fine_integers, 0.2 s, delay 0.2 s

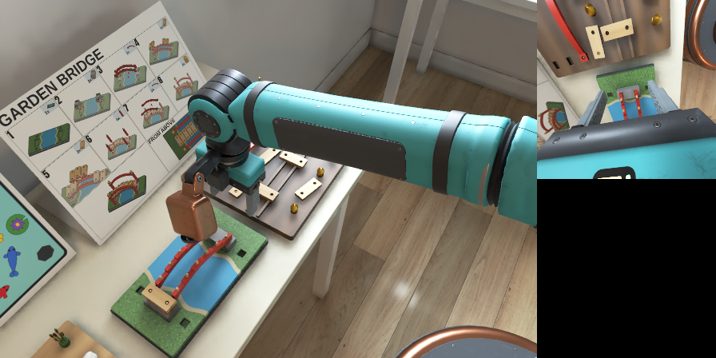R 665 -123 108, 1 1 -100, -97 23 -1, 72. Camera 427 311 786, 22 -58 -79, -94 -35 -1
66483,-12259,10767,-19455,24501,43,7166

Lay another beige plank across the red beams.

64308,-20384,8695,-19489,24571,-41,7166
